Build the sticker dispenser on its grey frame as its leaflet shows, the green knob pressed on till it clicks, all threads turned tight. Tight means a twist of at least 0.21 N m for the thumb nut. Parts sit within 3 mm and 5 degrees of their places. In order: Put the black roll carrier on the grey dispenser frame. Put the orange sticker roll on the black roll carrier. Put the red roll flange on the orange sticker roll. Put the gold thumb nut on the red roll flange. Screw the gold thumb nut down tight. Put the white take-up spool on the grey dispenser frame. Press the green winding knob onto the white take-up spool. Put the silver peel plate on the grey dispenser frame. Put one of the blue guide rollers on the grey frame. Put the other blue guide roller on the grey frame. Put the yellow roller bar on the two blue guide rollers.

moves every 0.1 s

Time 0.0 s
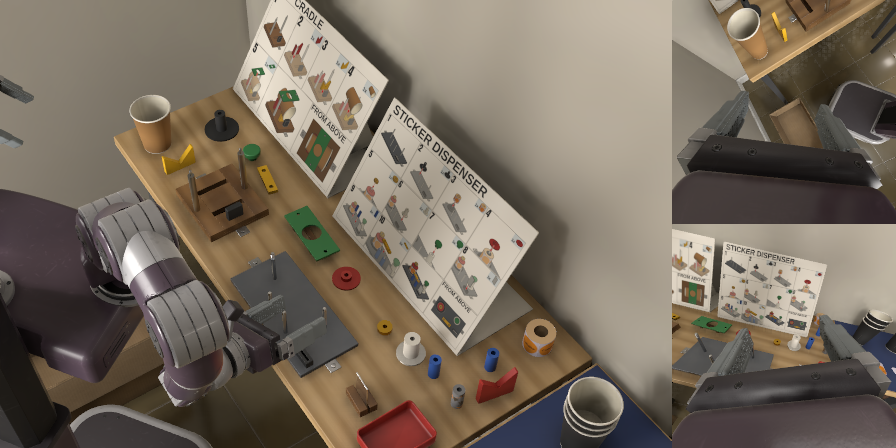C550 R482817468574519565567466434094e450741412 L338826592562577517493527404094e308716562

hold
R500500500499500500500
R500503501497499501500
R500507503493496502500
R500512504487494503500
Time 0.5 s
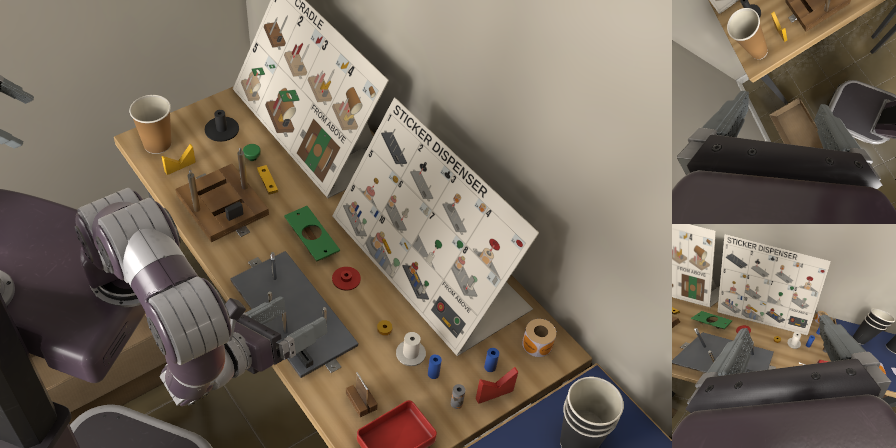C550 R483818469572522565568464436094e451739414 L338826592562577517493527404094e308716562

R500517504482492504500
R500520502478489505500
R499522500473487506500
R498523496469485507500
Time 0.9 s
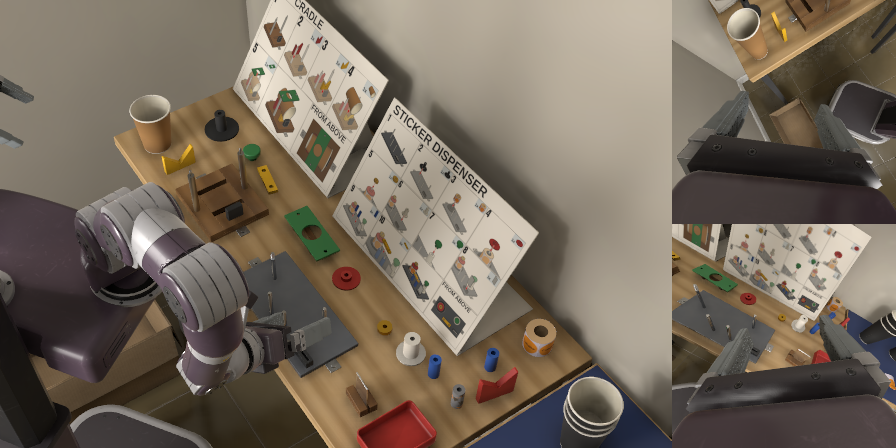C550 R483827470559549564580452463094e456731422 L338826592562577517493527404094e308716562

R496520491466483507500
R496516486464482508500
R495509482463481508500
R495500479462480509500
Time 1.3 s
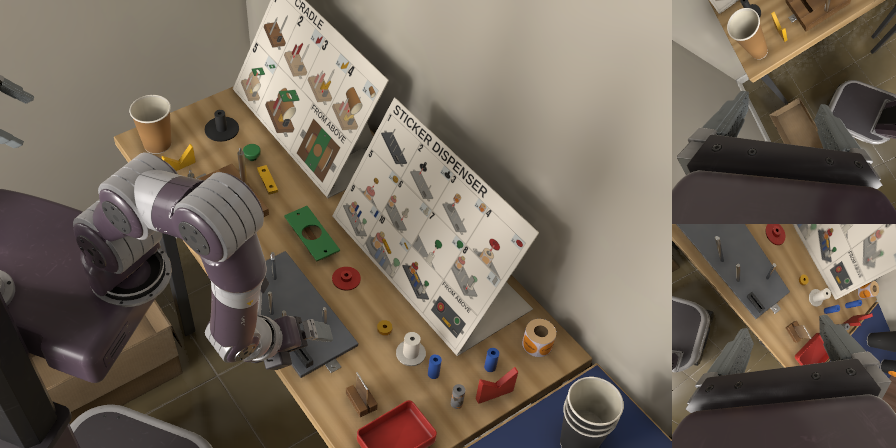C550 R481834464537583541588455512094e459717440 L338826592562577517493527404094e308716562

R496492482463483509500
R499488492470491508500
R500489507482499507500
R500493517490505505500e495492534
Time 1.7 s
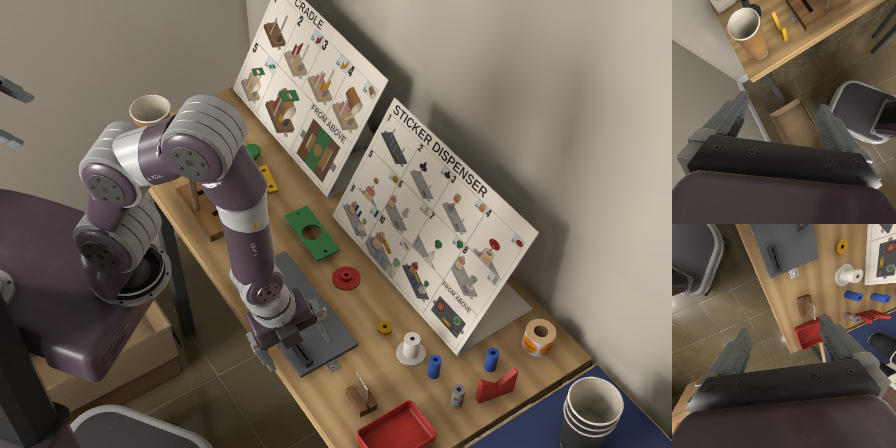C550 R481830461522597507589477540094e454707462 L338827592562577517493527404094e308716562

R499497522495507504500e499495528
R496498526498508505500e497497525
R492498530500508505500
R488498535502508505500
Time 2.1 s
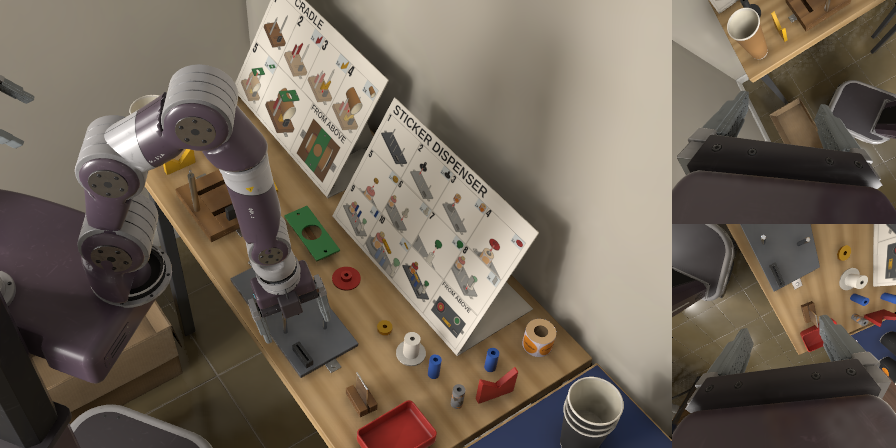C550 R480829473516599500594485531094e451705473 L338827592562577517493527404094e308717561

R484498538504507505500e495498522 L499499500e500500501
R481499541505507505500e495499521 Le499499502
R480499544507507506500e493499520 Le499500503
R482496545509506506500e484500516 Le499500503
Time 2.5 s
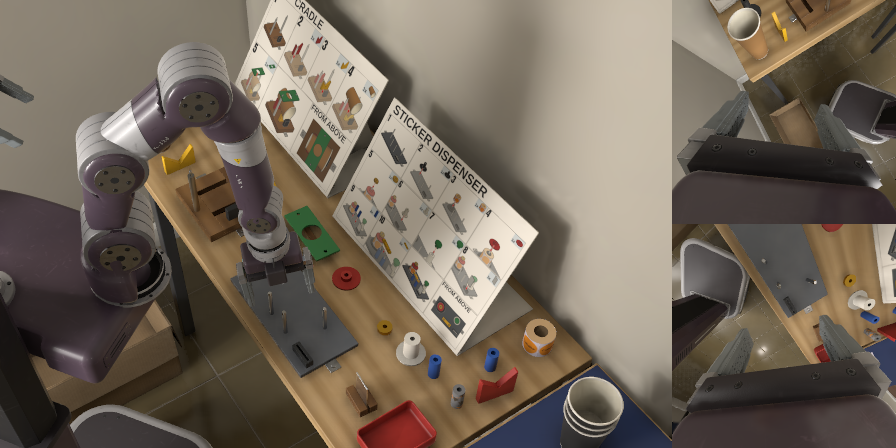C550 R472828491508600504598491520094e449704483 L338826592562577517493527404094e308716562

R482494543510505505500e484499512
R482493541510504504500e484499510 Le500500502
R482493538510504504500e485500508
R484493535510504504500e488500507
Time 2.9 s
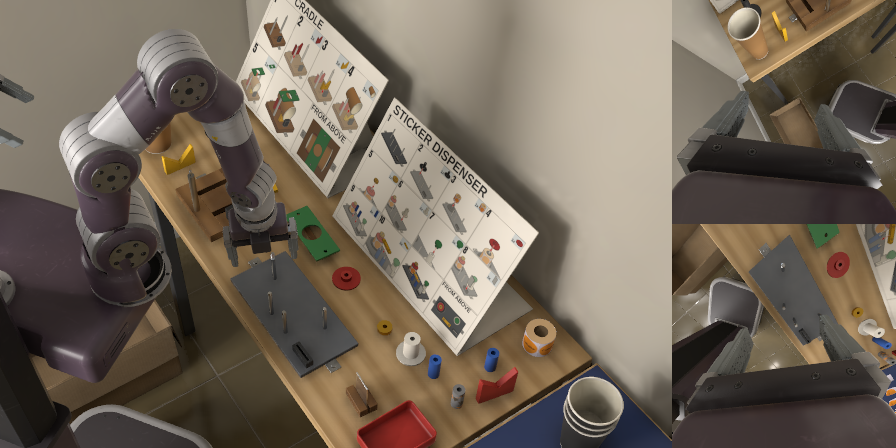C550 R463826509502598517599496513094e442704489 L338827593562577517493527404094e308716562

R486493532510504504500e489500505 Le500500501
R488494528509503503500e490501503
R489494523508502502500e492501503
R491495518506502502500
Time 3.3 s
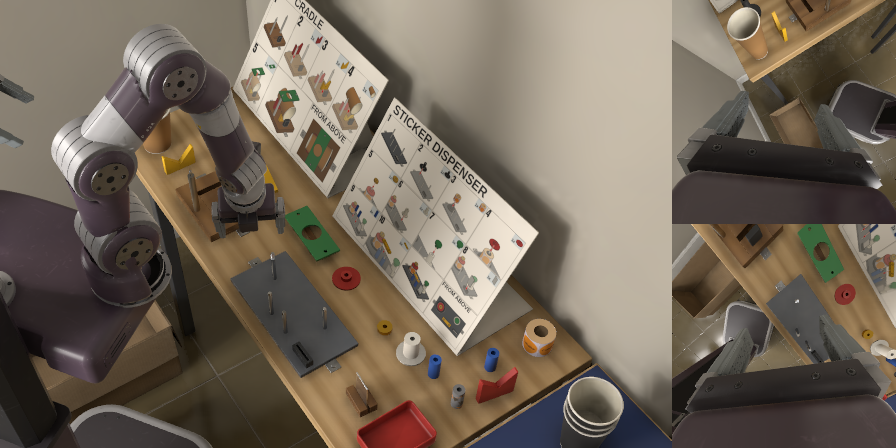C550 R457824523499596529600499508094e438704491 L338827592562577517493527404094e308716562

R494496513505502502500
R497497509
R498498504502501501500
hold
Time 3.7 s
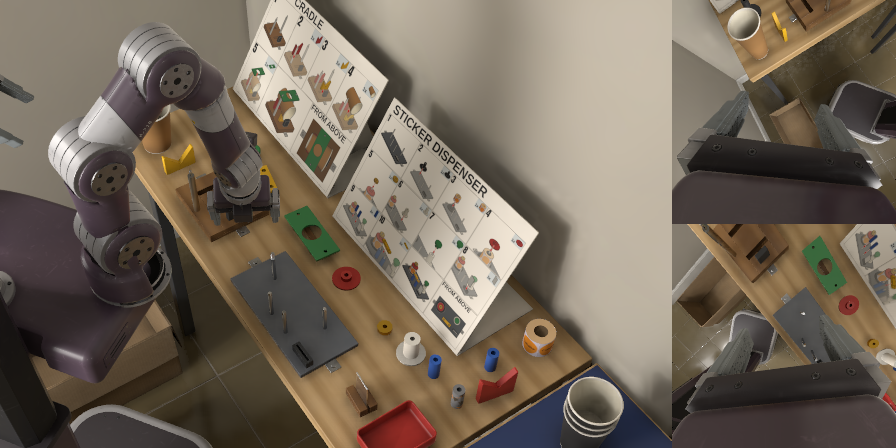C550 R455823527498594534600500507094e437704492 L338827592562577517493527404094e307716563

hold
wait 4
R500499498
hold
hold
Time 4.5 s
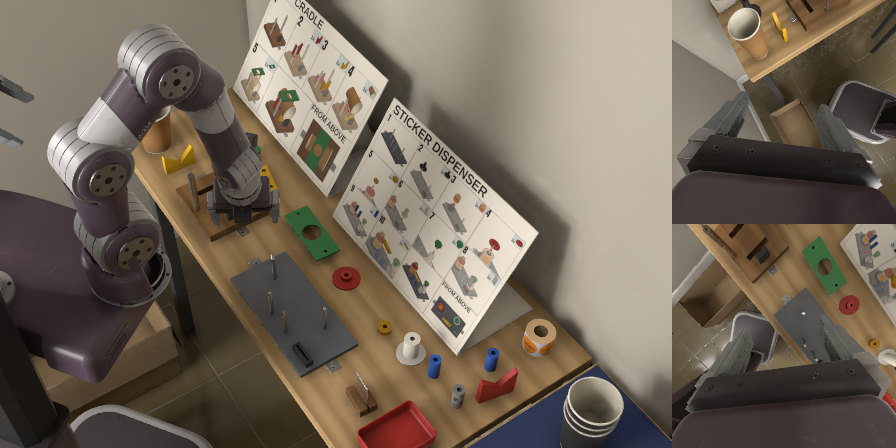C550 R455823527498594534600500506094e437704492 L338827592562577517493527404094e307716563

L499498495499496501500
L498497492497492502500
L497497489495489502500
L497497489494486503500
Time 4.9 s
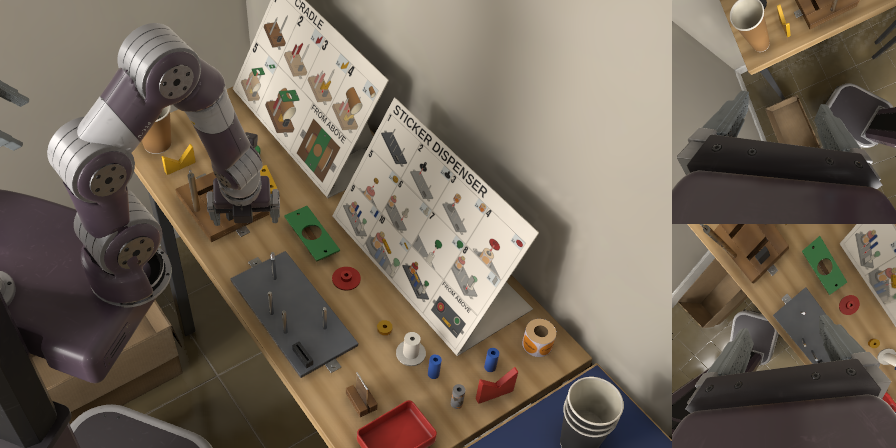C550 R455823527498594534600500506094e437704492 L337826589557579521505522403094e308714560

L497497489493485504500
L497497489493485503500
L496497489493484503500
R500499499 L496497490493484504500
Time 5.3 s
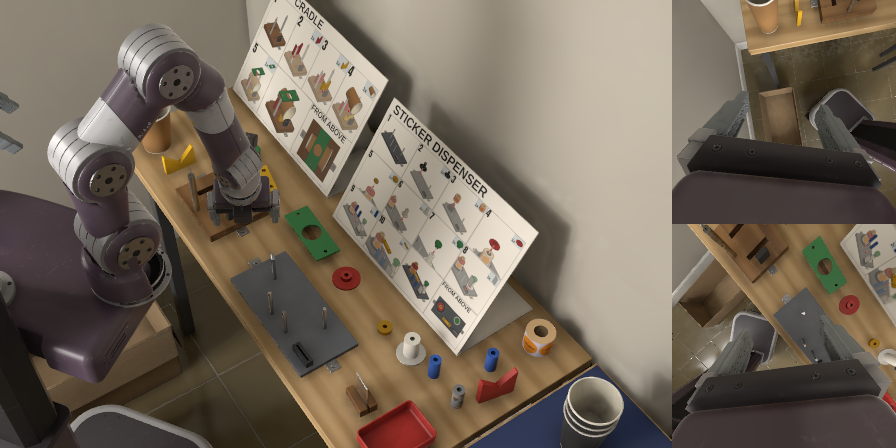C550 R455823527498594534600500506094e437704492 L335825585547585525528512405094e311709555

L496497490493485504500
L497497490493484503500
L497497490494484503500
L496497489494485504500e510492486
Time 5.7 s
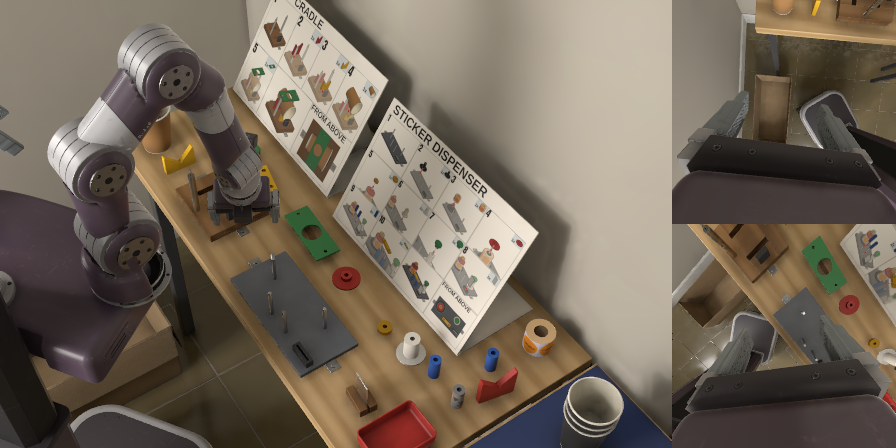C550 R455822527498594534600500506094e437704492 L333824581536589526549505413094e315705550

L496497488493485504500e511493484
L496497488493485504500
L496497489494486503500
L497497491496489502500
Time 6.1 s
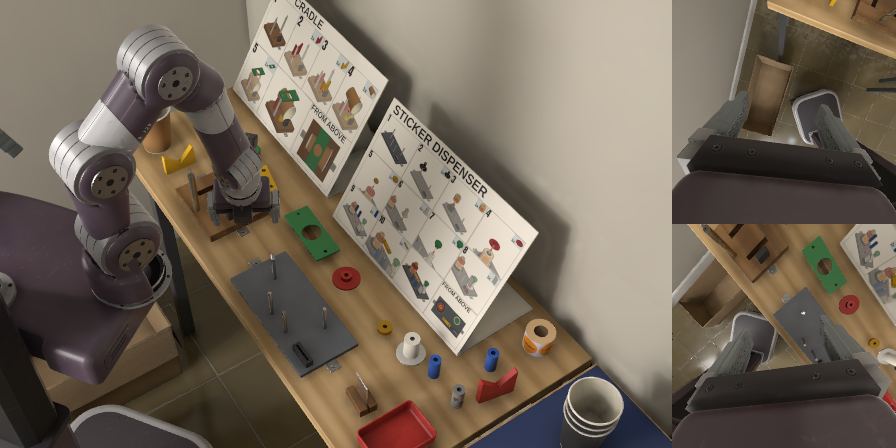C550 R455822527498594534600500506094e436704491 L332823576526593524567501426094e319702544

L498499494497494501500
hold
L500500499
hold
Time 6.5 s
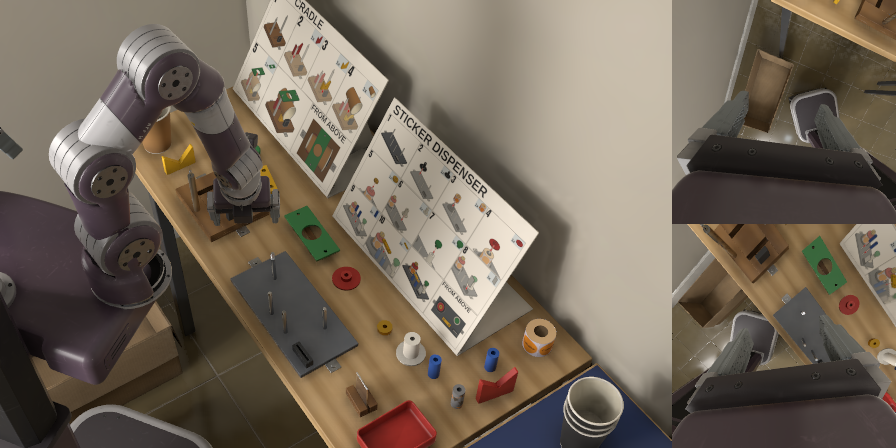C550 R455823527498594534600500506094e436704491 L331822575525594524569500428094e320701544

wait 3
L500499499
hold
hold
B500500499
B502497493
B505492482
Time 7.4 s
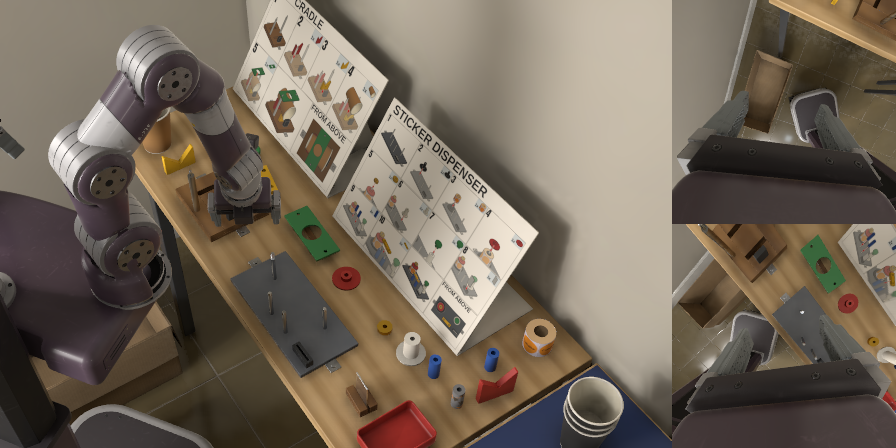C550 R456822526498594534600500505094e437704491 L333822576526594523568500427094e321701544

B508487469
R503501500500500500500 B511482456
B514478446
B516474437
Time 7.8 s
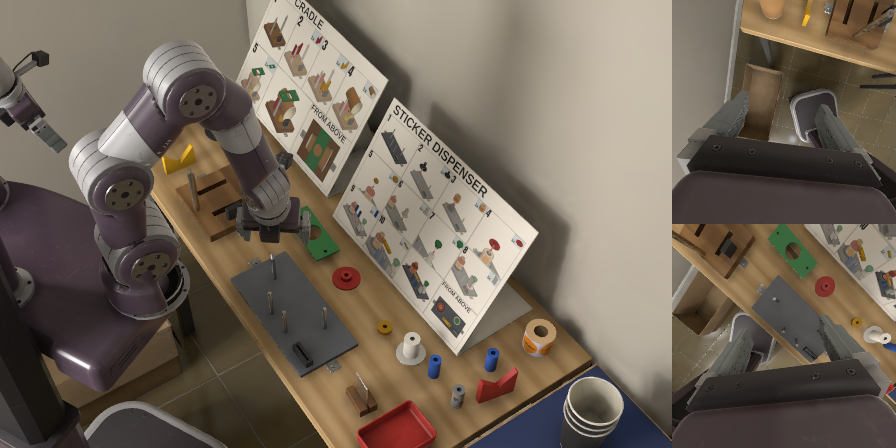C550 R472822514503594534600500491094e447704483 L358822581528594519557500418094e338701550

R501500499 L501499499 B517471431
B518469426
B518468424
B518469425
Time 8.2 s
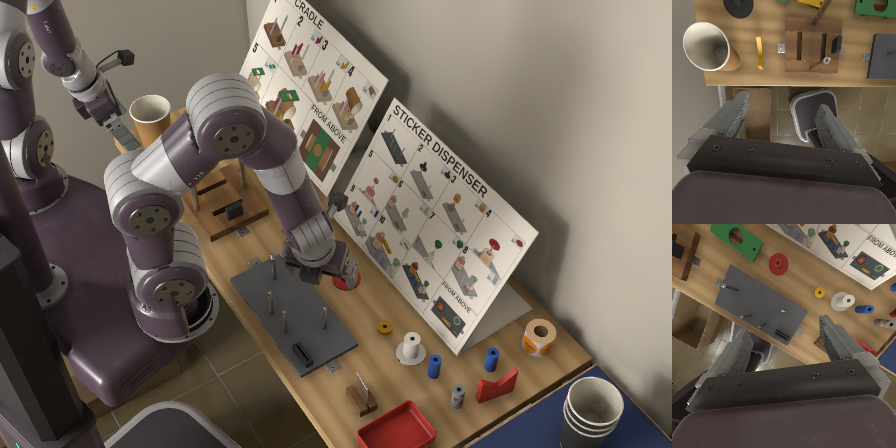C550 R494823490511594532595500469094e461704467 L397822581532594512537500407094e370701556

B517470428
B516473434
B515476441
B512480452
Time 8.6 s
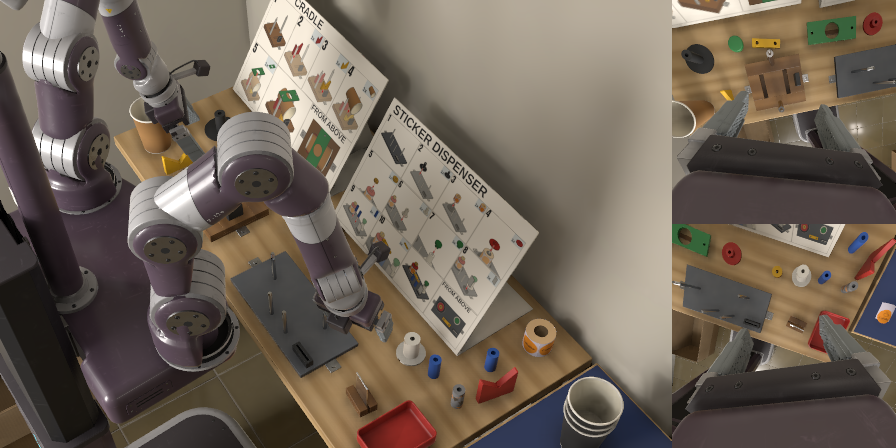C550 R507823467516594530587500451094e471704449 L429822574533594506519500402094e399701555

B509485463
B506490475
B503495488
hold
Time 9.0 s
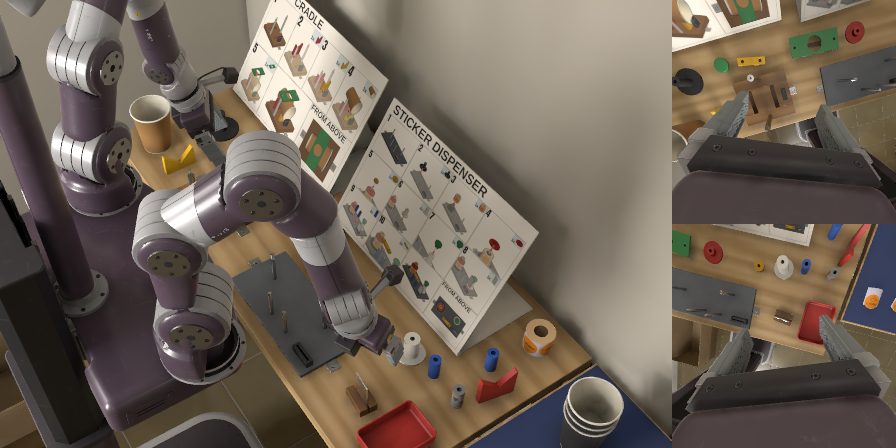C550 R510823458518594529584500446094e473704441 L440822571534594504512500401094e411701552

hold
hold
hold
hold
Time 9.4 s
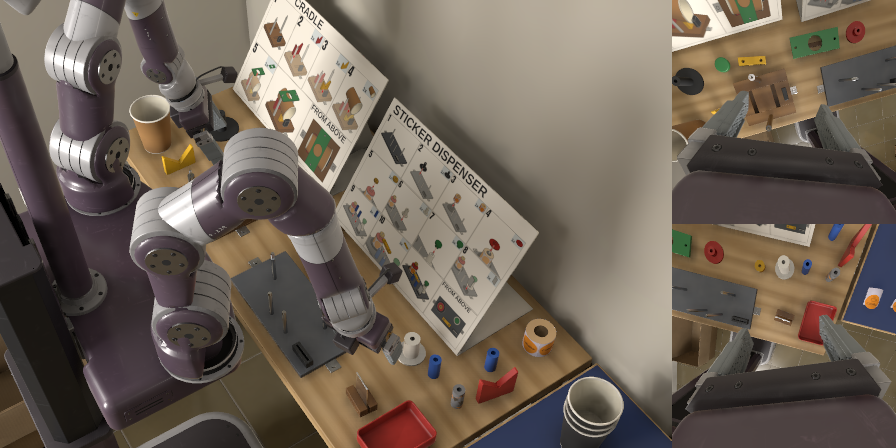C550 R510823459519594529584500446094e473704441 L439822571534594504513500401094e411701553

hold
hold
hold
R507495500500501500500 L494495507500498500500
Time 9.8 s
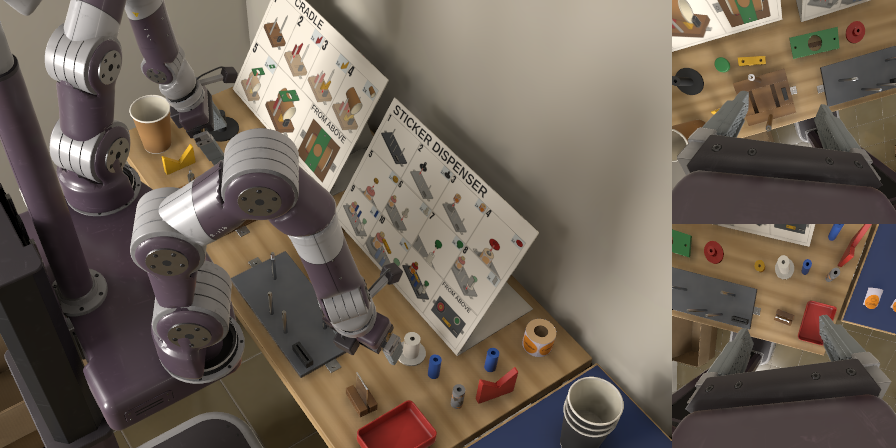C550 R510822459518594529584500446094e473704441 L439822571534594504513500401094e411701553

R517492501501502499484 L490493517500496500460
R530500505501504499500 L488501530500493500460e491505513
R541510509502505499500 L488512540500491500468
R545517512502506498500 L489519545500490500500
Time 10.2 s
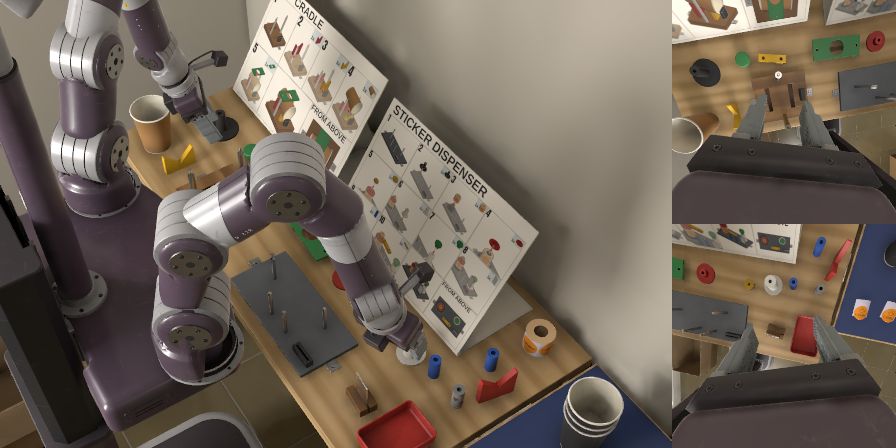C550 R522823461521593529581501442078e482706443 L434823583534594507522499402047e407703559

R546519513502506498500 L490521546501489500500
R546519513502507498500 L489522546501487501500
R546519512502507497500 L489522546501487501500
R546519512502507496500 L489522546501487500500
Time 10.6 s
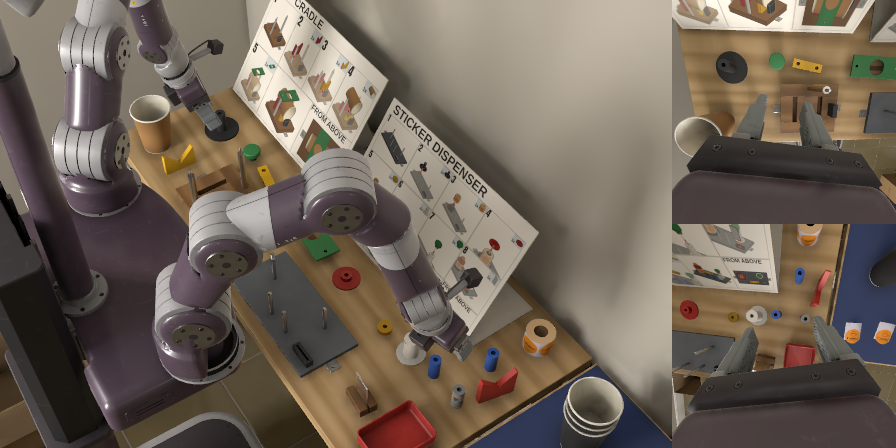C550 R545834468526592530574501433078e497717446 L430835605531594513541499409047e406714574

R545518511503508496500 L489521546501487500500
R545518512503508497500 L489521546501487500500
R547519512502507497500 L490522546502488500500
R547519512502507496500 L491523544502489500500
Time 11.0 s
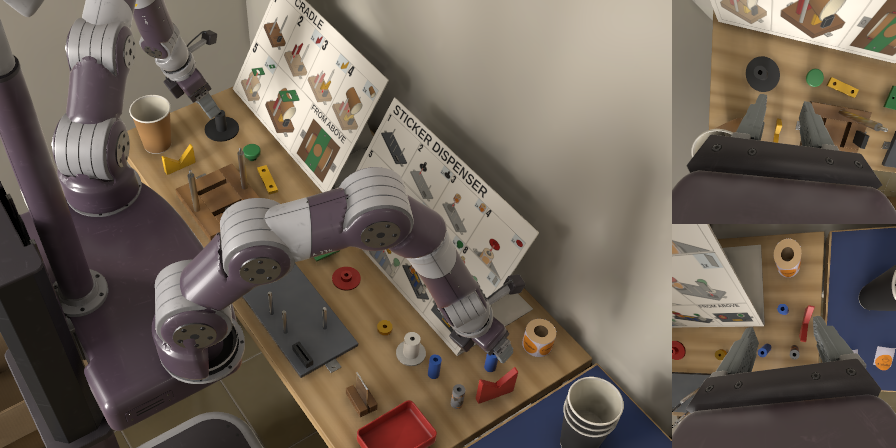C550 R562841472531590530568501426078e508730450 L426844622529594518555499417047e404726585

R547518512502508496500 L493524541501490500500
R547518513502508497500 L496522532501492500500
R543518515502507497500 L499518521502494500500
R531514520502506496500 L501510511
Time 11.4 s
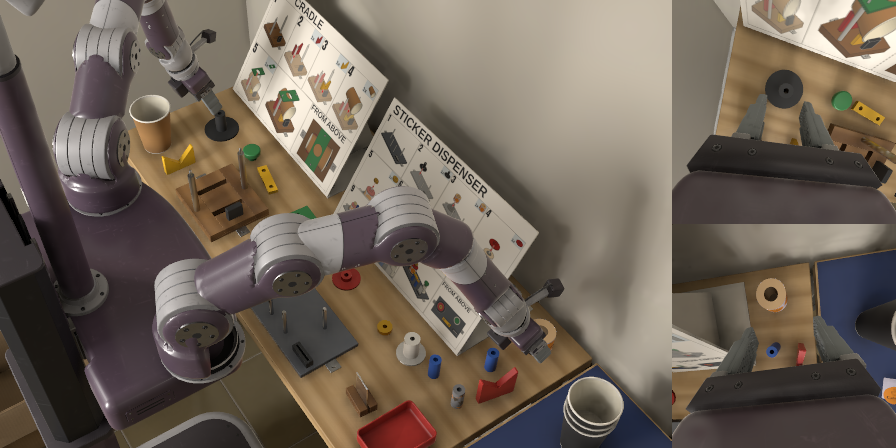C550 R583851480538588528559501419078e518744454 L424855637526594522565500424047e404738593

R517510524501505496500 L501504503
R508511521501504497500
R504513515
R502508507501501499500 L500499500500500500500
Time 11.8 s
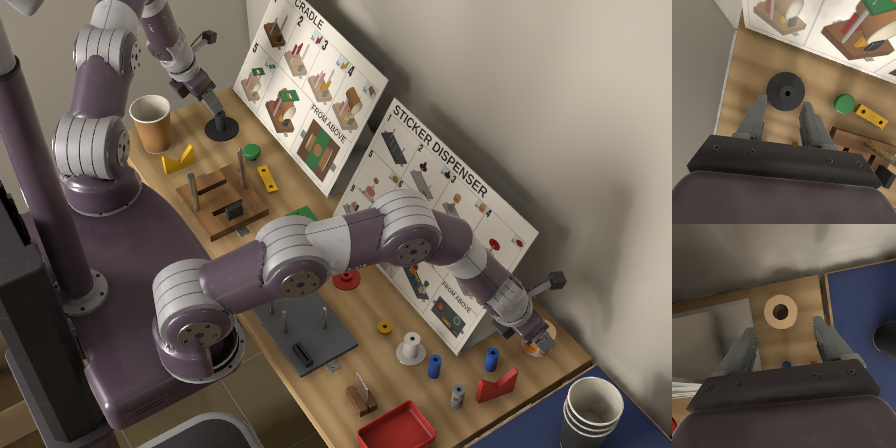C550 R586856487541587527555500416078e519752460 L424856637526594522565500424047e404739593

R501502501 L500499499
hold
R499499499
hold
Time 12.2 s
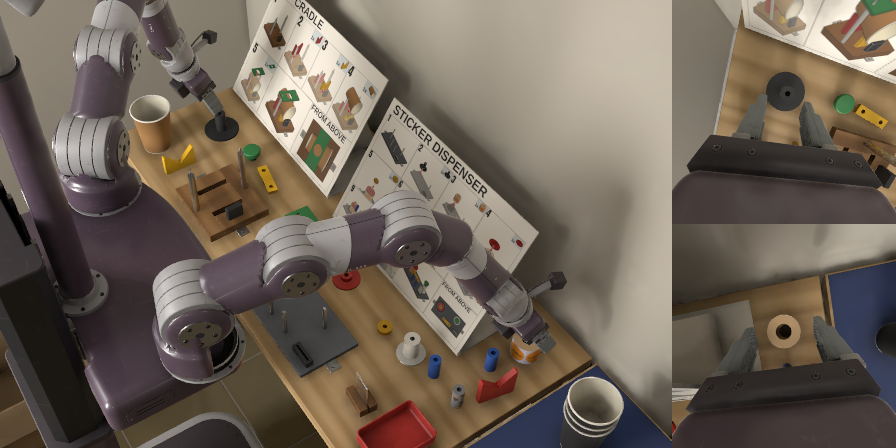C550 R587856488542586527554500416078e519753461 L425856637526594522565500424047e404739593

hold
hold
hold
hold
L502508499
